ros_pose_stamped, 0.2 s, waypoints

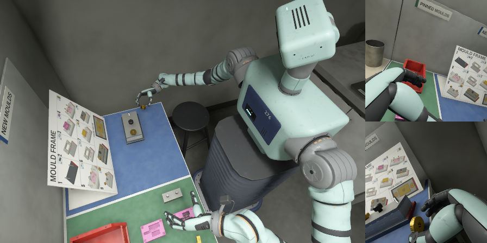R 432 -451 823, 37 90 -21, 92 -38 0, 40, tips 13 13 105, 20 66 105, 5 66 105. L 439 164 1029, 21 -87 -44, -94 -30 15, 81, tips 13 10 103, 18 -89 104, 3 -89 105. Base. Camera 512 307 1682, -23 -54 -81, -94 34 4
right_pose: {position: {x: 0.4319, y: -0.4505, z: 0.8226}, orientation: {x: -0.648, y: -0.434, z: -0.521, w: 0.349}}
right_gripper: {position: 0.0404}
right_thumb: {thumb_x: 0.0129, thumb_y: 0.0128, thumb_z: 0.1048}
right_index: {index_x: 0.0204, index_y: 0.0656, index_z: 0.1054}
right_middle: {middle_x: 0.0050, middle_y: 0.0660, middle_z: 0.1050}
left_pose: {position: {x: 0.4387, y: 0.1644, z: 1.0285}, orientation: {x: 0.709, y: -0.468, z: 0.384, w: 0.361}}
left_gripper: {position: 0.0806}
left_thumb: {thumb_x: 0.0127, thumb_y: 0.0103, thumb_z: 0.1033}
left_index: {index_x: 0.0178, index_y: -0.0890, index_z: 0.1043}
left_middle: {middle_x: 0.0034, middle_y: -0.0895, middle_z: 0.1053}
base: {forward: 0.0000, left: 0.0000, turn_left: 0.000}

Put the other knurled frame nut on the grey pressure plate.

right_pose: {position: {x: 0.4365, y: -0.4391, z: 0.8194}, orientation: {x: -0.648, y: -0.434, z: -0.520, w: 0.348}}
right_gripper: {position: 0.0394}
right_thumb: {thumb_x: 0.0129, thumb_y: 0.0134, thumb_z: 0.1047}
right_index: {index_x: 0.0203, index_y: 0.0657, index_z: 0.1054}
right_middle: {middle_x: 0.0050, middle_y: 0.0661, middle_z: 0.1050}
left_pose: {position: {x: 0.4387, y: 0.1643, z: 1.0285}, orientation: {x: 0.709, y: -0.468, z: 0.385, w: 0.361}}
base: {forward: 0.0001, left: -0.0002, turn_left: 0.000}
